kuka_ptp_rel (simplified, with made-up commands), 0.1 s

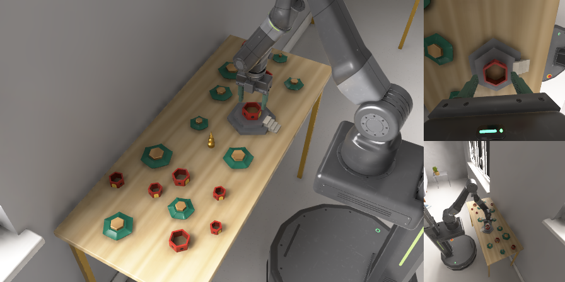R joints 7 48 102 0 30 83, 472 -120 783, 0 0 -100, -100 0 0, 74. Torso joints 441. Base. Camera 59 966 1852, 31 -60 -74, -89 -47 0

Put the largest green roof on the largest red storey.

PTP_REL {A1 1.45, A2 0.57, A3 -2.56, A4 -0.02, A5 1.95, A6 -4.76}
GRIP(64.0)
